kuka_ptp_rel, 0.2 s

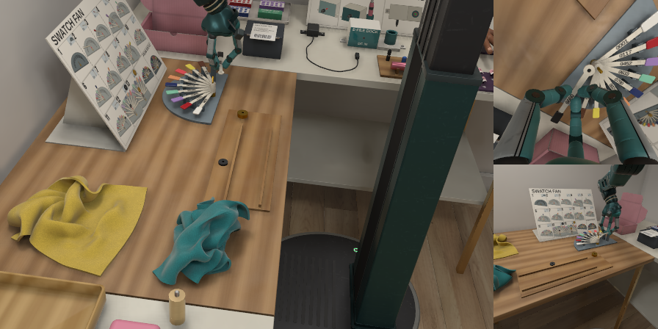R joints 26 27 50 -24 -110 -38, 402 -204 80, 0 0 -100, 98 18 0, 10, tips 0 -16 152, 11 6 151, -11 6 151. Torso joints 834. Base. Camera 196 1151 766, 6 -80 -60, -99 -13 7

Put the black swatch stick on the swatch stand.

PTP_REL {A1 0.34, A2 1.33, A3 -2.71, A4 0.74, A5 0.87, A6 1.32}
GRIP(0.0)
